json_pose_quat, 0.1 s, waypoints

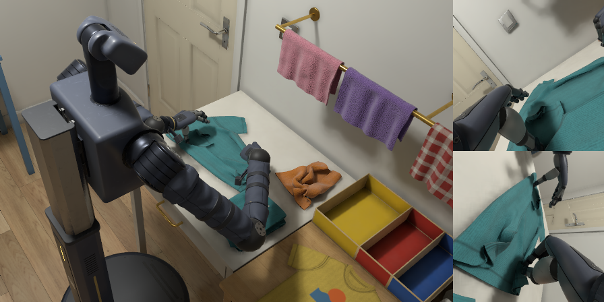R 565 -90 828, 58 0 -81, 0 100 1, 0, tips 15 38 125, 17 53 126, 7 45 63, -10 43 56, -22 42 51. L 481 174 843, 50 1 -87, -86 -9 -50, 96, tips 12 10 124, 22 -104 125, 4 -104 125, -12 -105 122, -28 -98 106. Base. Camera -366 -965 2095, 48 54 -69, 78 -62 6
{"right": {"position": [0.565, -0.090, 0.828], "rotation": [0.307, 0.001, 0.952, 0.002], "gripper": 0.000, "thumb": [0.015, 0.038, 0.125], "index": [0.017, 0.053, 0.126], "middle": [0.007, 0.045, 0.063], "ring": [-0.010, 0.043, 0.056], "little": [-0.022, 0.042, 0.051]}, "left": {"position": [0.481, 0.174, 0.843], "rotation": [0.177, -0.715, 0.649, -0.190], "gripper": 0.096, "thumb": [0.012, 0.010, 0.124], "index": [0.022, -0.104, 0.125], "middle": [0.004, -0.104, 0.125], "ring": [-0.012, -0.105, 0.122], "little": [-0.028, -0.098, 0.106]}, "base": [0.000, 0.000, 0.000]}

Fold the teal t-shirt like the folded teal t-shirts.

{"right": {"position": [0.565, -0.090, 0.829], "rotation": [0.306, 0.001, 0.952, 0.003], "thumb": [0.021, 0.079, 0.102], "index": [0.025, 0.014, 0.102], "middle": [0.007, 0.044, 0.063], "ring": [-0.011, 0.043, 0.056]}, "left": {"position": [0.480, 0.174, 0.840], "rotation": [0.176, -0.715, 0.649, -0.189], "thumb": [0.016, 0.011, 0.124], "index": [0.021, -0.102, 0.126], "middle": [0.004, -0.101, 0.125], "ring": [-0.012, -0.104, 0.121], "little": [-0.028, -0.095, 0.107]}}
